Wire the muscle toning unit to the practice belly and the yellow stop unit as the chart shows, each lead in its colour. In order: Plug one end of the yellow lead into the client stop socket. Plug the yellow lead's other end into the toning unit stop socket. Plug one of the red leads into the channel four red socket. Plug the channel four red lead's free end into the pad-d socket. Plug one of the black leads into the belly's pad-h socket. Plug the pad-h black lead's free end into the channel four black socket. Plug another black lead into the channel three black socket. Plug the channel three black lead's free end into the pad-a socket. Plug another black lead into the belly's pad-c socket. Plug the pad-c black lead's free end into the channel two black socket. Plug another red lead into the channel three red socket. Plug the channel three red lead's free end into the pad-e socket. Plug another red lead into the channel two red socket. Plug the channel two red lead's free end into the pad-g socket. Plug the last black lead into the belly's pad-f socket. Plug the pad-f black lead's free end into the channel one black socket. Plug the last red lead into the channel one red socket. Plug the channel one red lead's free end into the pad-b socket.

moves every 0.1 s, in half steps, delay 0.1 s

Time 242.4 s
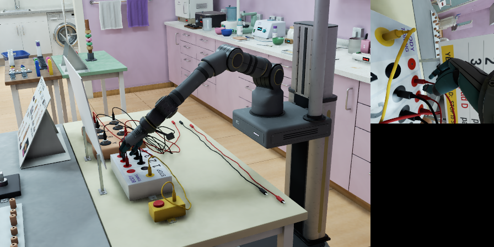C519 R448644589462586534426494433010t512523605i513557605m506536562e541573636

R514410609488500490500i500498500
R517422641486500488500
R520444665487502486500
R522462675488504490500
R528478679492504492500
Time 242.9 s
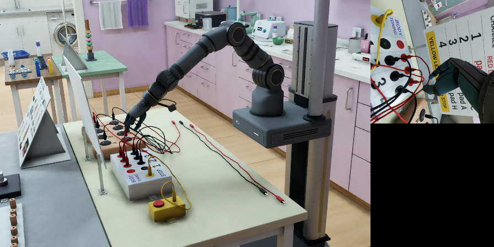C519 R451629615468591526426493434010t512523605i513555605m506536562e545553657

R530490679494506498500
R534500677496506502500
R538508677498508504500
R540516676500510506500
R544522674504512508500
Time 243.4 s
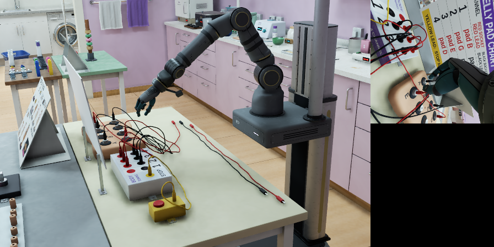C519 R458629652468591525423490437010t512523605i513555605m506536562e554544675

R546528670508514510500
R548532668512516510500
R550536666516520509500
R552542664518522507500
R554548660520526505500
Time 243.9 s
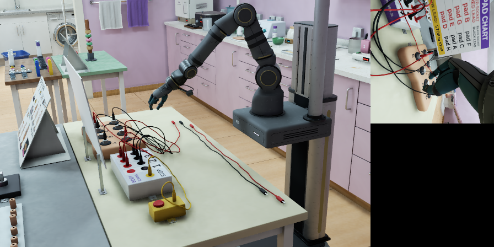C519 R467636686465587535417489446010t512523605i513555605m506536562e559541680

R556554658524528501500
R559562652528530499500
R559570646530530497500
R555580634528528497500
R548586618524524497500
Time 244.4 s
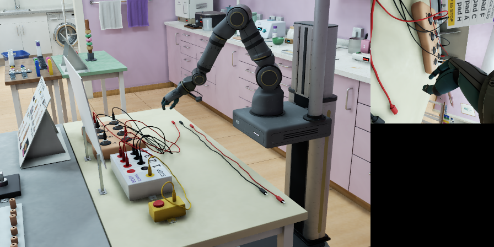C519 R479648718474578556408496462010t512523605i513555605m506536562e552545682

R533578585516516497500
R518562553
R507536524
R502518510
hold
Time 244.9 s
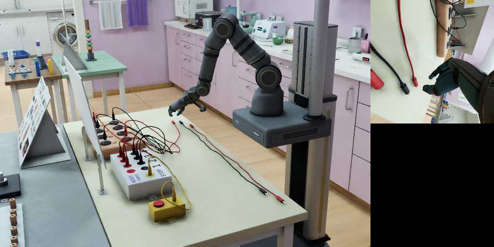C519 R484660730479574563405500468010t512523605i513555605m506536562e541553685

R498500500
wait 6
R498500498
hold
hold
hold
